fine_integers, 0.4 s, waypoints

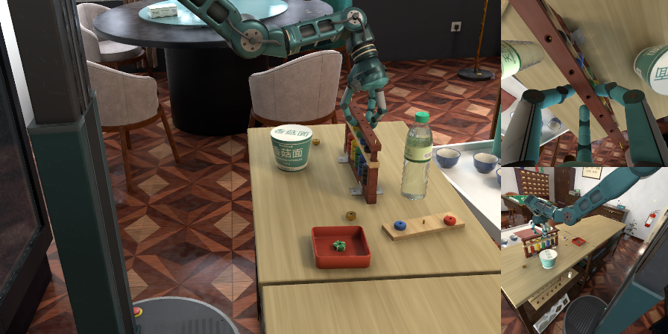R 610 24 958, 0 0 -100, -44 90 -1, 35, tips 0 -26 152, 24 14 152, -21 12 151. Base. Camera 222 -1224 1492, 6 89 -46, 100 -9 -4
60990,2372,95763,-7081,30587,-82,3514,0,-2586,15154,2356,1360,15176,-2126,1227,15113,0,0,0

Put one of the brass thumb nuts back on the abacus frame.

61016,2380,97369,-7081,30584,-81,4319,0,-3060,15328,2559,1520,15191,-2537,1507,15215,5,0,5
